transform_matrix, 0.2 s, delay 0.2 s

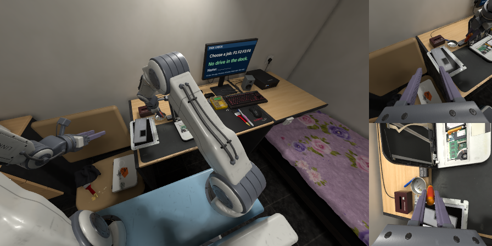R 836 -78 158, 33 -22 -92, -93 10 -36, 19. L 712 244 252, 71 -33 -62, -42 -91 0, 45. Camera 234 -27 726, 62 -23 -75, -34 -94 0
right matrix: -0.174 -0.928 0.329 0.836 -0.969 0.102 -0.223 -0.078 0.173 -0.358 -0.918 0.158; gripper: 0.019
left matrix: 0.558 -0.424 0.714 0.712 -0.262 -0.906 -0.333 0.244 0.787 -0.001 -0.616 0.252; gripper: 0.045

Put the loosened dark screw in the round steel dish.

right matrix: -0.375 -0.795 0.478 0.878 -0.917 0.241 -0.317 -0.065 0.137 -0.557 -0.819 0.121; gripper: 0.000
left matrix: 0.558 -0.424 0.714 0.712 -0.261 -0.906 -0.334 0.244 0.788 0.000 -0.616 0.252
